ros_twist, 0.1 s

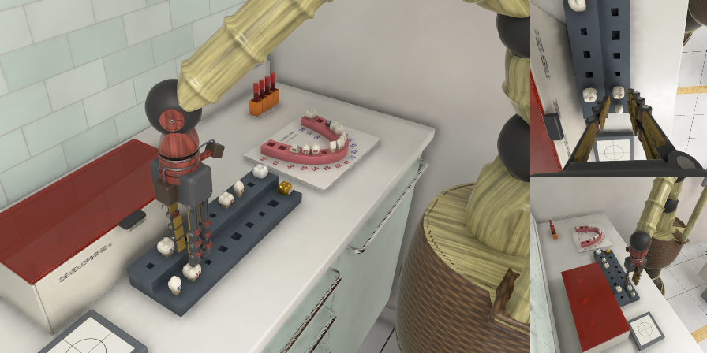R 498 372 103, 1 0 -100, -100 2 -1, 36. Camera 30 828 710, 45 -68 -58, -83 -56 0

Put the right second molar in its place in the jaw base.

twist: {linear: {x: 0.001, y: -0.010, z: -0.068}, angular: {x: 0.00, y: 0.00, z: 0.00}}
gripper: {position: 0.036}
